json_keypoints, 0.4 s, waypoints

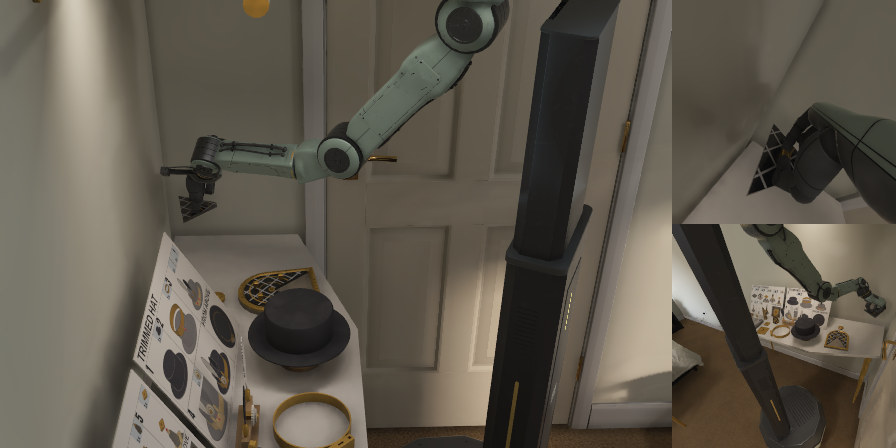R 775 -58 148, 14 1 -99, 54 -84 7, 0, tips 22 42 128, 25 68 130, 8 54 76, -13 52 68. Base. Camera -351 1535 1307, 35 -77 -53, -91 -42 0
{"arm": {"points": [758.3, -59.7, 267.1, 769.8, -50.0, 147.6, 780.8, -66.9, 149.0], "thumb": [22.5, 41.6, 128.1], "index": [25.1, 67.7, 130.5], "middle": [8.3, 54.3, 75.7], "ring": [-13.4, 51.6, 67.7]}, "base": [0.0, 0.0, 0.000]}

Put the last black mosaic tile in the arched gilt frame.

{"arm": {"points": [717.4, -62.5, 257.0, 723.6, -48.5, 137.6, 740.5, -59.1, 138.9], "thumb": [23.4, 48.7, 124.4], "index": [26.0, 60.5, 126.1], "middle": [8.4, 53.9, 75.9], "ring": [-13.4, 50.7, 68.2]}, "base": [0.3, 0.0, 0.001]}
